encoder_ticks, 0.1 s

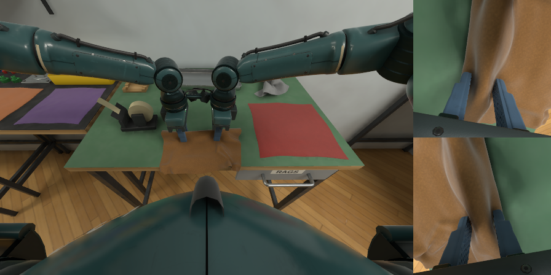R joints 106 19 -113 97 105 -68 -18, 441 -34 850, 0 6 -100, 100 0 0, 29. L joints 108 26 -116 103 104 -66 -20, 436 77 850, 1 -7 -100, -100 0 -1, 29. Torso joints 303. Base. Head 0 50. Camera 106 0 1227, 64 0 -77, 0 -100 0
3250,2267,762,3156,3237,1278,1848,29,3282,2348,723,3225,3228,1303,1824,29,303,0,0,2048,2049,2616

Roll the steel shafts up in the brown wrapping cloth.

3250,2267,762,3155,3238,1277,1847,26,3282,2348,723,3225,3228,1303,1824,26,303,0,0,2048,2050,2616
